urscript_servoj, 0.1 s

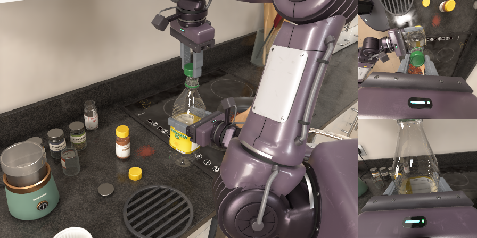R joints 65 -2 -90 91 14 -45 -118, 492 317 1090, 67 73 -14, 74 -68 0, 79. L joints 163 -12 139 95 69 60 154, 475 311 1247, 10 -10 -99, 81 59 3, 35. Torso joints 736. Camera -252 350 1600, 82 -2 -57, 3 -100 8
servoj([1.1261, -0.0344, -1.5749, 1.5895, 0.2370, -0.7802, -2.0636]) # right
rq_move(73) # right
servoj([2.8414, -0.2064, 2.4220, 1.6555, 1.1966, 1.0412, 2.6799]) # left
rq_move(173) # left
set_torso([0.736])

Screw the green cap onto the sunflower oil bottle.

servoj([1.1264, -0.0451, -1.5772, 1.5815, 0.2383, -0.7823, -2.0637]) # right
rq_move(95) # right
servoj([2.8334, -0.2126, 2.4165, 1.6631, 1.1916, 1.0292, 2.6672]) # left
rq_move(254) # left
